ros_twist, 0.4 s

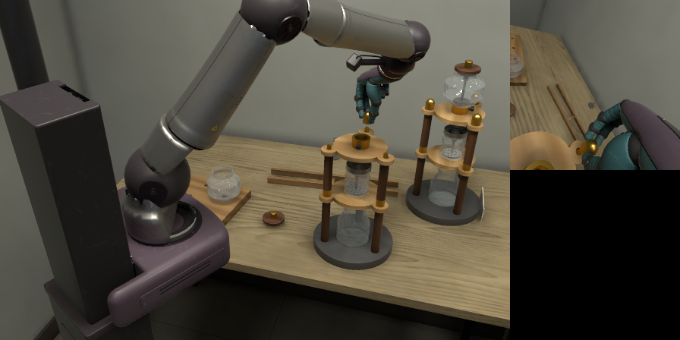R 589 -65 325, 2 1 -100, 46 89 2, 14, tips 15 30 124, 24 59 125, 6 59 126, -10 43 56, -22 42 51. Base. Camera -327 -701 848, 56 64 -52, 74 -68 -3

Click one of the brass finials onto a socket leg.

twist: {linear: {x: 0.001, y: 0.001, z: -0.037}, angular: {x: 0.00, y: -0.02, z: 0.02}}
gripper: {position: 0.000}
thumb: {thumb_x: 0.000, thumb_y: -0.005, thumb_z: 0.003}
index: {index_x: 0.000, index_y: 0.000, index_z: 0.000}
middle: {middle_x: 0.000, middle_y: 0.000, middle_z: 0.000}
ring: {ring_x: 0.000, ring_y: 0.000, ring_z: 0.000}
little: {little_x: 0.000, little_y: 0.000, little_z: 0.000}
cmd_vel: {linear: {x: 0.000, y: 0.000}, angular: {z: 0.000}}
